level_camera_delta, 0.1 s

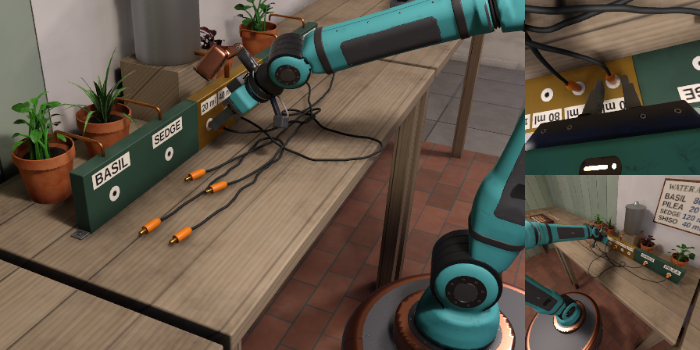R -84 566 1229, -63 71 31, -44 0 -90, 30. Camera 627, 1 49 87, 100 -1 0

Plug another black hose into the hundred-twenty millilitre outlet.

R515478476500490500500
